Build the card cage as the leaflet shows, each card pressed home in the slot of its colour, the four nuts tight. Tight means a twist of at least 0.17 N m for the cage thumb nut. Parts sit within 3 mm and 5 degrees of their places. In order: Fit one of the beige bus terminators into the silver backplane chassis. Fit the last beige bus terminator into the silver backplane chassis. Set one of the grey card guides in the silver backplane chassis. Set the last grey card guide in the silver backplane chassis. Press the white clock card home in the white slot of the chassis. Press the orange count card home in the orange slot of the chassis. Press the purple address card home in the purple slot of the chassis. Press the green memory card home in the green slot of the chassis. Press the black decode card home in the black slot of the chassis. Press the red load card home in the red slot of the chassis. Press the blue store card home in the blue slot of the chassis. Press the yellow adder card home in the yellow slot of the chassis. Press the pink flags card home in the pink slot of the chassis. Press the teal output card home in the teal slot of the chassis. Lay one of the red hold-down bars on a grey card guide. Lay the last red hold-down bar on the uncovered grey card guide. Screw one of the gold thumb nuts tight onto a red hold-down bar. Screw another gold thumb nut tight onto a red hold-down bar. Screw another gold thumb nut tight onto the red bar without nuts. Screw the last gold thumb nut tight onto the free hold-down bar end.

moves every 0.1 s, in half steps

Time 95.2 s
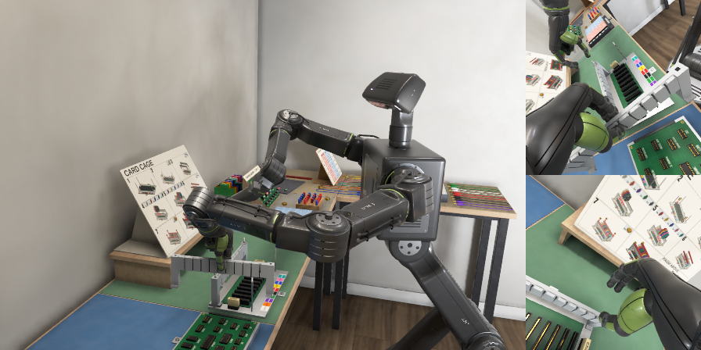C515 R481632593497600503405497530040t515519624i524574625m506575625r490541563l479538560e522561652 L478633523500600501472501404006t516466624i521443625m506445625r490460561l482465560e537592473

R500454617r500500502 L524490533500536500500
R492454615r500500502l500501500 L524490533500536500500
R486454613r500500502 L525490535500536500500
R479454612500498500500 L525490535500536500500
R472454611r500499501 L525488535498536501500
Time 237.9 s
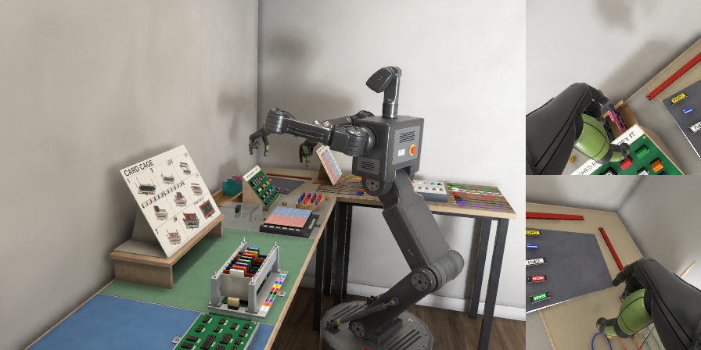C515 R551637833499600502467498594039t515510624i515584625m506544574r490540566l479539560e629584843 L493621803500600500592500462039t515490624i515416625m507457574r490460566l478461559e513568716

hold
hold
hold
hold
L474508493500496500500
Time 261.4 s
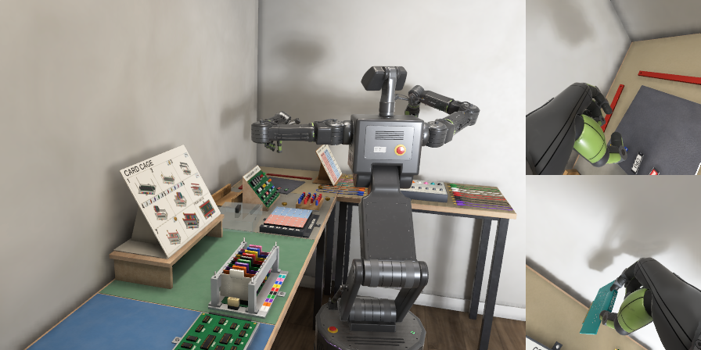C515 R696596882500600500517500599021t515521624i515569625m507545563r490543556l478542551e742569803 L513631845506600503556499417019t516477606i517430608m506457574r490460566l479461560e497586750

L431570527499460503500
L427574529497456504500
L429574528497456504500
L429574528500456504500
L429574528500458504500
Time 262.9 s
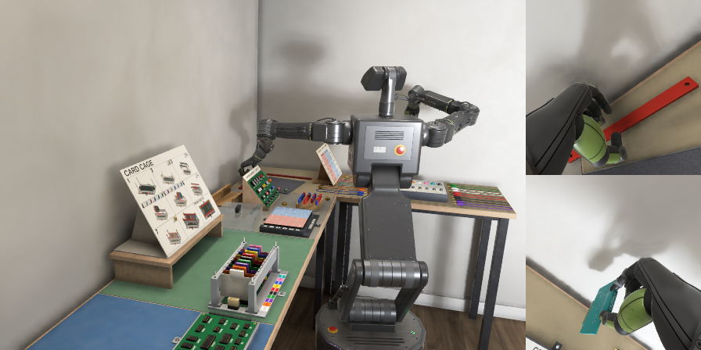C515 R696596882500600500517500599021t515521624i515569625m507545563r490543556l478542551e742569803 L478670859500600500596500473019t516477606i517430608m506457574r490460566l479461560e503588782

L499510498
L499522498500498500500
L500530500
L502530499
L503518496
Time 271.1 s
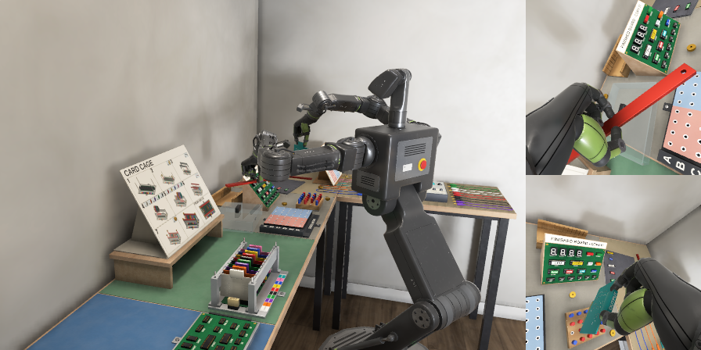C515 R540596751500600501440499580021t515522624i515570625m507545563r490543556l478542551e622559771 L493628691500600500552500415006t519469607i518439608m506456565r491460558l481465560e513584595

B496503507
B496507509
B491515521
B485524535
B479533546
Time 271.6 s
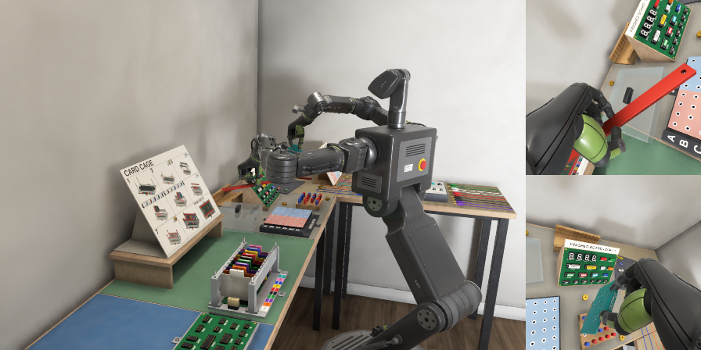C515 R532597740500600499434500575021t515522624i515570625m507545563r490543556l478542551e612558762 L489628676500600499558499419006t519469607i518439608m506456565r491460558l481465560e516584579

B474539556
B470544564
B467548570
B466550573
B465550575
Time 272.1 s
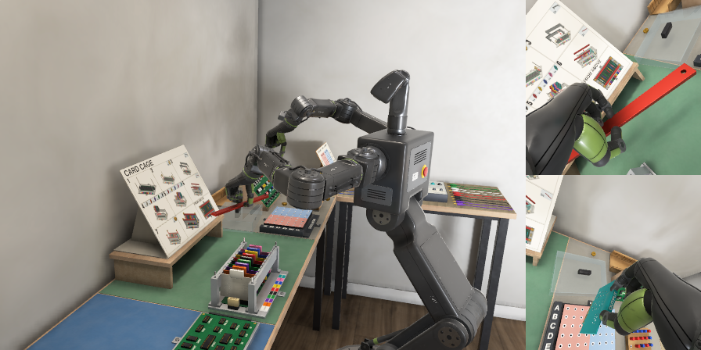C515 R509596684500600500418500557021t515522624i515570625m507545563r490543556l478542551e581558727 L484628612500600500576500436006t519469607i518439608m506456565r491460558l481465560e534584526

B465549575
B467547571
B470544566
B473540558
B478534549
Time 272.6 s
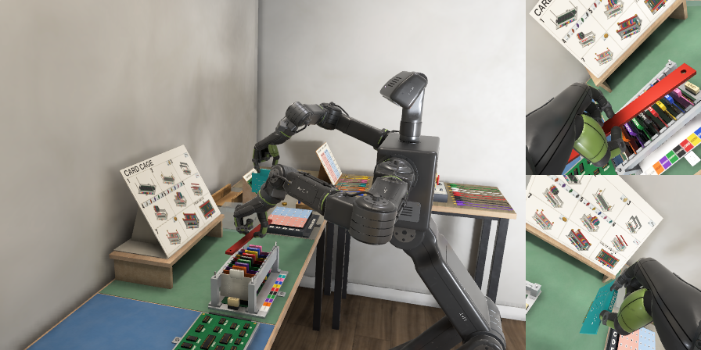C515 R502596623500600500406500534021t515522624i515570625m507545563r490543556l478542551e560558685 L496628547500600500590500457006t519469607i518439608m506456565r491460558l481465560e565584478

B483526538
B489518527
B494509513
hold
hold
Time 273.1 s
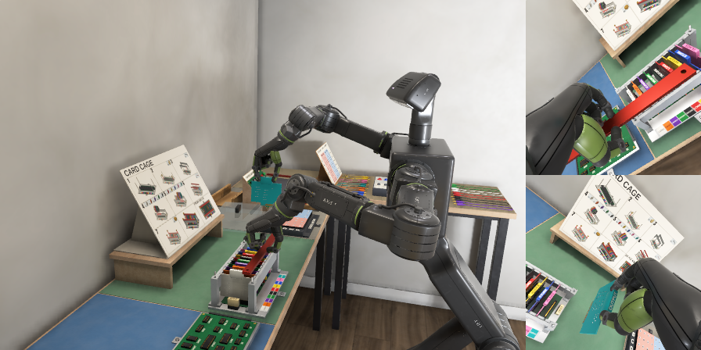C515 R503596604499600500403499526021t515522624i515570625m507545563r490543556l478542551e556559670 L503628527500600500594500465006t519469607i518439608m506456565r491460558l481465560e578584464

hold
hold
hold
hold
hold
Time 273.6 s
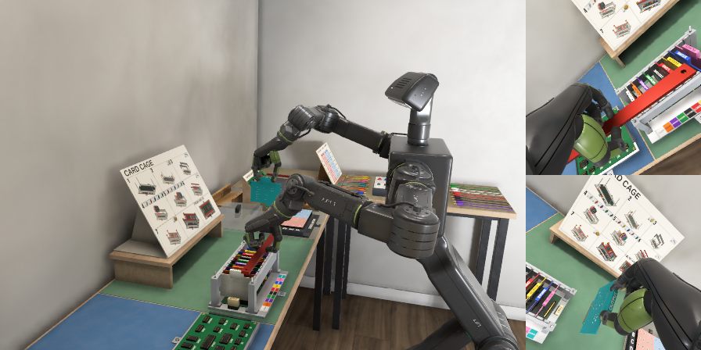C515 R503596604500600500403500526021t515522624i515570625m507545563r490543556l478542551e556558669 L503628528500600500594500465006t519469607i518439608m506456565r491460558l481465560e578584464

hold
hold
R502502499
R499522489
R495546478
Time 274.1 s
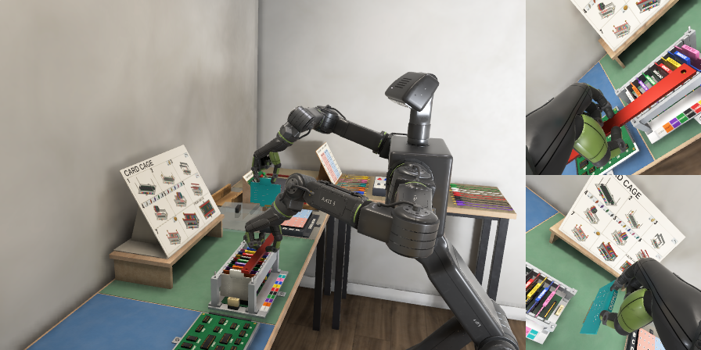C515 R502598603500600500403500526021t515522624i515570625m507545563r490543556l478542551e555559668 L503628528500600500594500465006t519469607i518439608m506456565r491460558l481465560e578584464

R492570466
R488584459
R488588459
R489582461
R491566469
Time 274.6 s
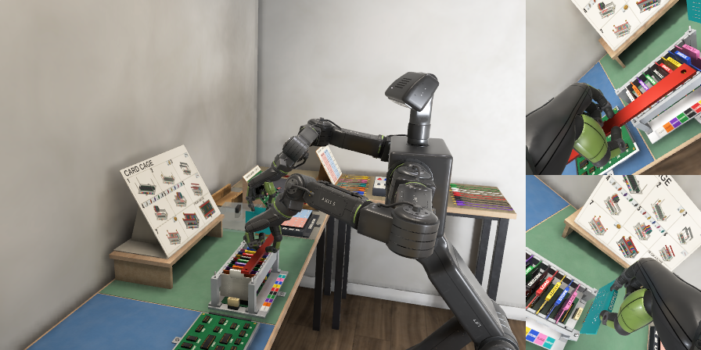C515 R498621592500600500403500526021t515522624i515570625m507545563r490543556l478542551e550570659 L503628528500600500594500465006t519469607i518439608m506456565r491460558l481465560e578584464

R495548478500502500500
R499524489
hold
hold
hold
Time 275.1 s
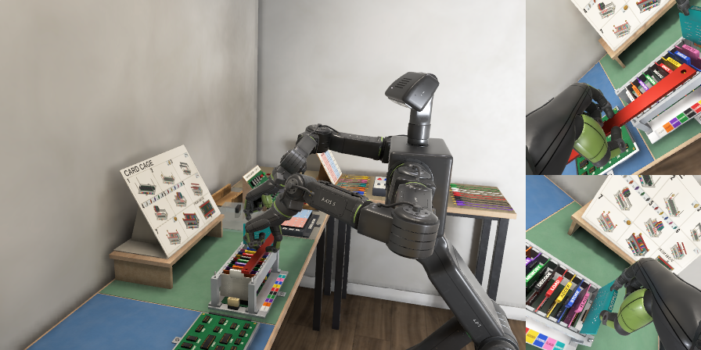C515 R497628589500600500404500527021t515522624i515570625m507545563r490543556l478542551e549574655 L503628528500600500594500465006t519469607i518439608m506456565r491460558l481465560e578584464

hold
hold
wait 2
R501504502500498500500e498516501
R500512500e497528499
R500522500e497536499
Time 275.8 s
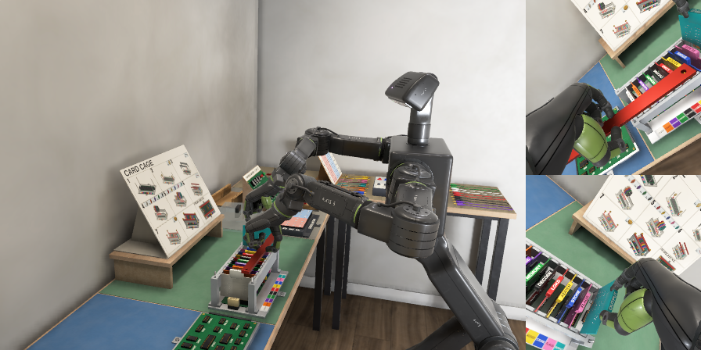C515 R497630589500600500403500526021t515522624i515570625m507545563r490543556l478542551e549577655 L503628528500600500594500465006t519469607i518439608m506456565r491460558l481465560e578584464

R503524501
R503514501498500501500
hold
hold
hold
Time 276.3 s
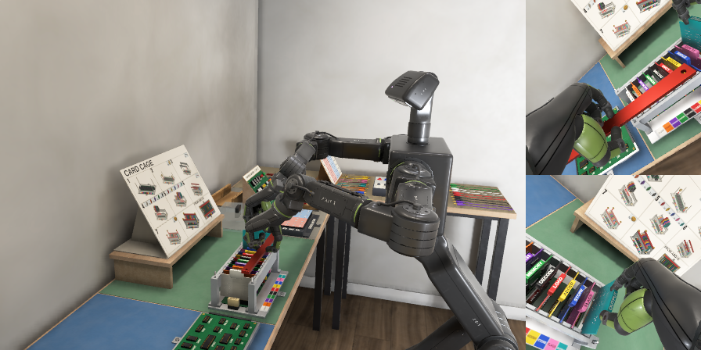C515 R497633589500600500403500526021t515522624i515570625m507545563r490543556l478542551e548581655 L503628528500600500594500465006t519469607i518439608m506456565r491460558l481465560e578584464

R504522503
R502546504e499538494
R501556502e501556497
R503554501e501550493
R504542500e502532495
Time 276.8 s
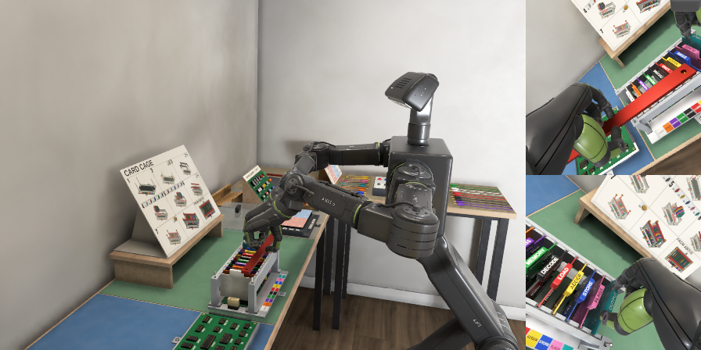C515 R497646589500600500403500526021t515522624i515570625m507545563r490543556l478542551e548590655 L503628528500600500594500465006t519469607i518439608m506456565r491460558l481465560e578584464

R505530502e501524493
R503520501e502522495
R504522503e503524496
R504522503t503537486
R504520503t505537486
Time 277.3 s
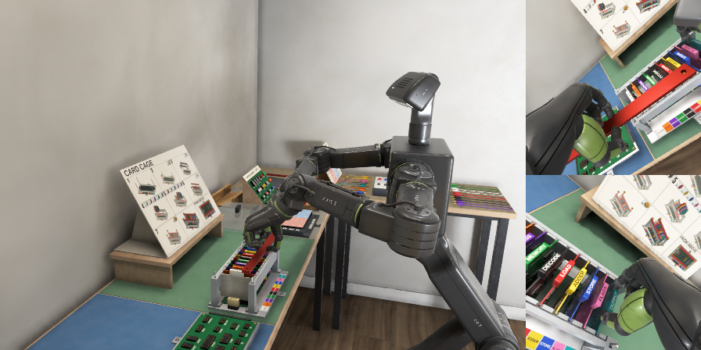C515 R497648589499600500403499526020t514522624i514570625m507545563r490543556l478542551e549594655 L503628528500600500594500465006t519469607i518439608m506456565r491460558l481465560e578584464

hold
hold
R504506503t502520495i503480494
R504496503t499500500i500499500
R504494503t500498500i500502500
R504490503t500496500i500504500
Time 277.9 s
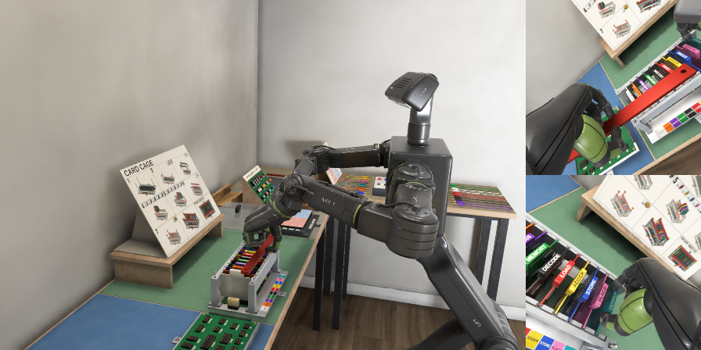C515 R497647589500600500403500526024t514519624i514572625m507545563r490543556l478542551e549593655 L503628528500600500594500465006t519469607i518439608m506456565r491460558l481465560e578584464

R505466504t500491500i500510500m500499503r500499502l500499501
R509442509t501488500i501514500m500499506r500500504l501497503 L503496505
R525444530t501492500i501509500r500499505l501498505 L489506526500498500500
R545464556t501497500m500500506r500499503l500499503 L473516552500496500500
R557490576t500501500m500500506r500497504l500500502 L458524576500496500500
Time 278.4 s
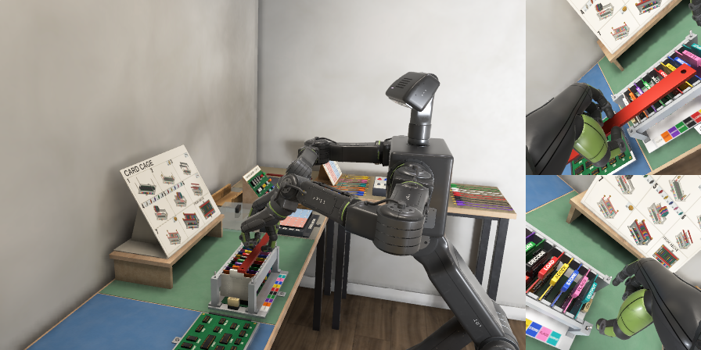C515 R503637597500600500403500526040t515509624i515584625m507544570r490542561l478539555e550588663 L499631535500600500594500467006t519469607i518439608m506456565r491460558l481465560e571584466

R564508584i500499500r500498503l500500502e525514584 L449530589500496500500
R566518585r500499505e532520583 L449532594500494500500
R564518580r500500502 L450530591501494502500
R555514564r500500502l500500502 L449530589501494502500
R542508546 L452530586501494502500
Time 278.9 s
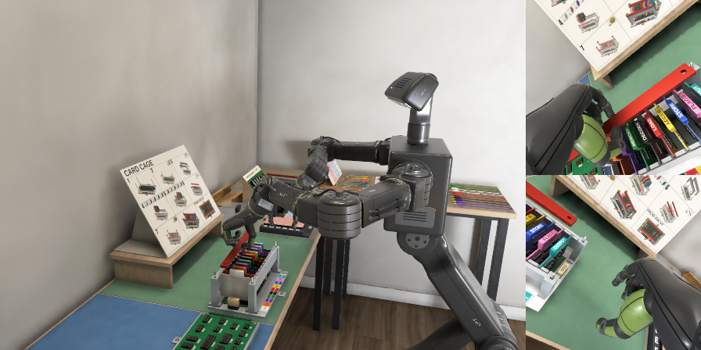C515 R519641617499600500403499526039t515510624i515583625m506544574r490540565l478539558e558590685 L484640560501600500596499472006t519469607i518439608m506456565r491460558l481465560e545584482

R522504525 L460524570499494503500
Rl501500501 L470516551e457502552
Rl501500501 L487506527
L498498510
hold
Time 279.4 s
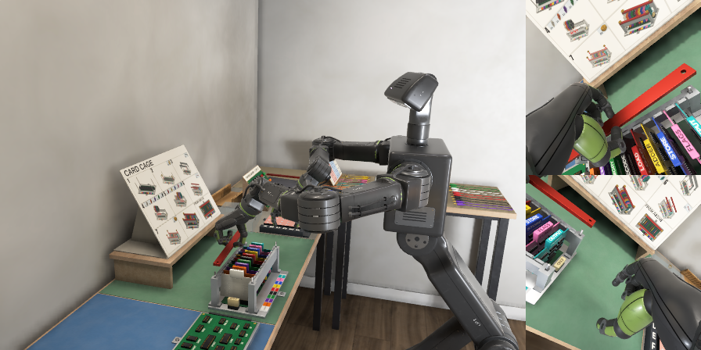C515 R520641619500600500403500526038t515510624i515583625m507544574r490540566l479539559e560591688 L478644569500600500597500474006t519469607i518439608m506456565r491460558l481465560e535585493

hold
hold
hold
R502500504
R502500504
hold
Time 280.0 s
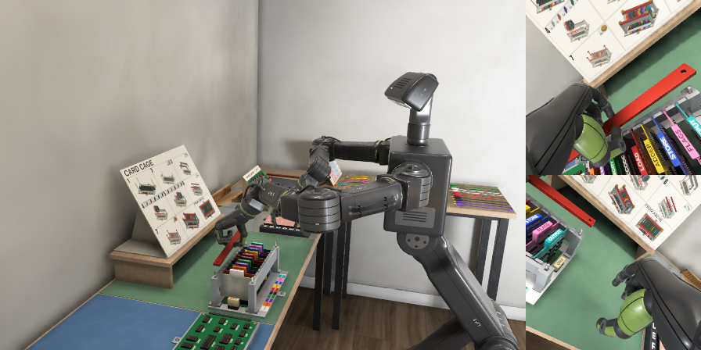C515 R520642619500600500403500526038t515510624i515583625m507544574r490540566l479539559e560591688 L478644569500600500596500474006t519469607i518439608m506456565r491460558l481465560e535585493

hold
L504500498501504497500
L504502495500510496500
L504506495500510496500
L505508497501506497500
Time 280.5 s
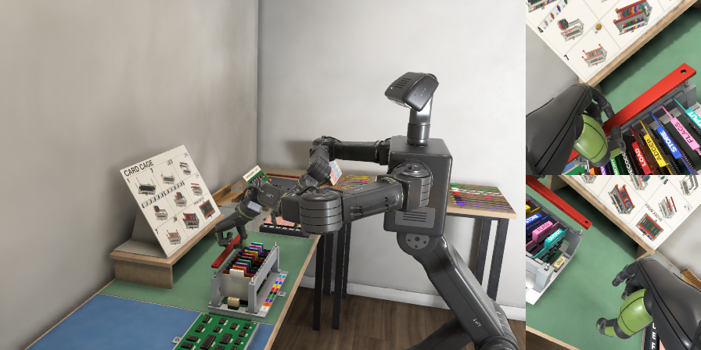C515 R520642619500600500403500526038t515510624i515583625m507544574r490540566l479539559e560591688 L479645568503600500595497468006t519469607i518439608m506456565r491460558l481465560e536585492

L504506498
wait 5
L504496503
hold
hold
hold
L503500501497502499500
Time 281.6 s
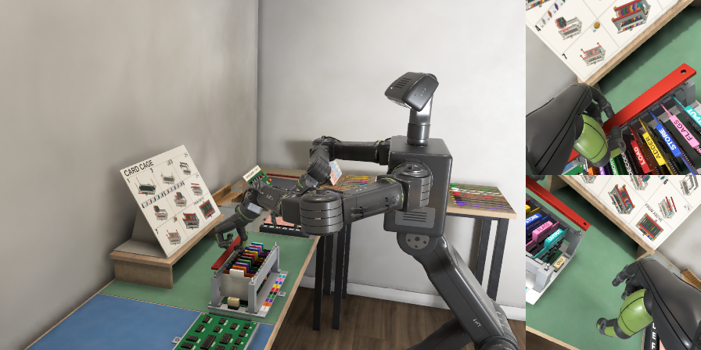C515 R520642619500600500403500526038t515510624i515583625m507544574r490540566l479539559e560591688 L479646568503600500595497468006t519469607i518439608m506456565r491460558l481465560e536586492

L501506502
L501506502
L503504501
L503502501
L503502501
